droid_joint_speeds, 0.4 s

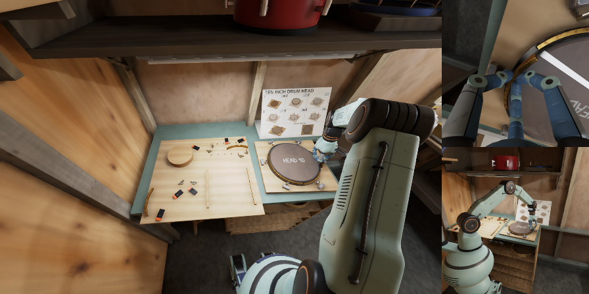R joints 33 48 75 -7 55 -108, 455 -363 58, -15 -11 -98, 17 98 -13, 4, tips 0 -13 146, 6 5 144, -7 6 144. Torso joints 281. Base. Head -5 50. Camera 49 203 708, 64 -6 -77, -9 -100 0

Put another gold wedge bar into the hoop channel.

[0.00, 0.00, 0.00, 0.00, 0.00, 0.00, 0.92, 0.000, -0.030, 0.009, 0.033, 0.021, 0.014, -0.034, 0.017, 0.014, 0.000, 0.000, 0.000, 0.000, 0.00, 0.00]
